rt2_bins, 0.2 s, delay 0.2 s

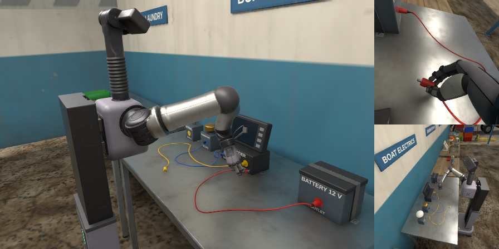R 468 -199 887, 46 -6 -88, -61 -75 -26, 8, tips 13 29 104, 21 49 105, 5 50 105, -8 35 48. Base. Camera -225 -964 1433, 47 82 -31, 86 -51 -5

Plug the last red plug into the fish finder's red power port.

0 127 162 126 117 133 155 255 128 126 130 128 129 129 128 129 129 128 128 128 128 128 128
